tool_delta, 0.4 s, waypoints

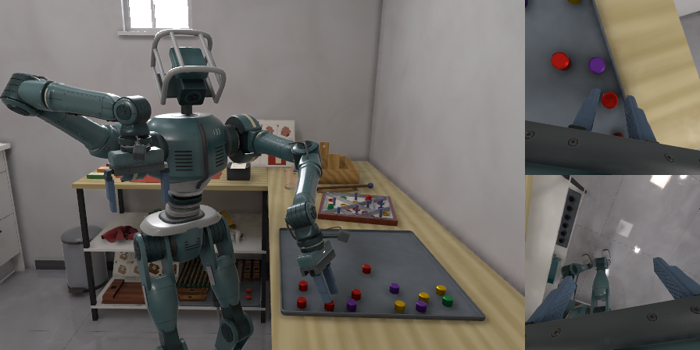R -281 291 827, 0 100 0, -81 0 -59, 110. L 174 532 833, 36 91 -23, -53 0 -85, 36. Base. Camera 583, 0 26 96, 100 -1 0

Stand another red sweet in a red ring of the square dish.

L498499507501500500497 B500500500
